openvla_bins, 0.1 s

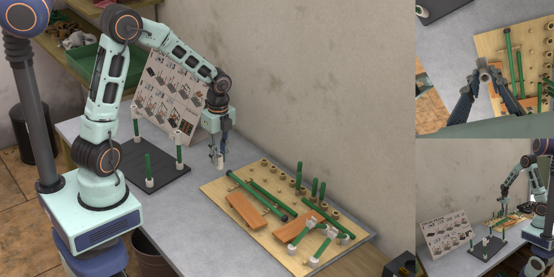R 36 62 1663, 2 83 55, 80 -35 49, 25. Base. Camera 2012, -1 -83 -56

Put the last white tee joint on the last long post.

110 122 130 128 125 126 0 128 128 128
